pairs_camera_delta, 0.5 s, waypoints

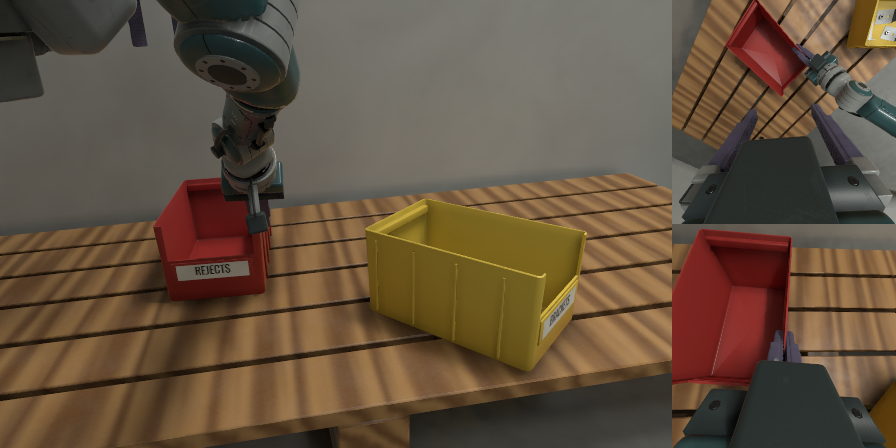R -118 -7 795, -4 43 90, 100 -5 7, 3. L -229 -243 653, 5 93 37, 81 18 -56, 80. Camera 501, -5 -93 -37

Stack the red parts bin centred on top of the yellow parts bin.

R: position x=+83 y=-99 z=-109 rotation rx=+0.5 ry=+14.0 rz=+5.4 grip=-3
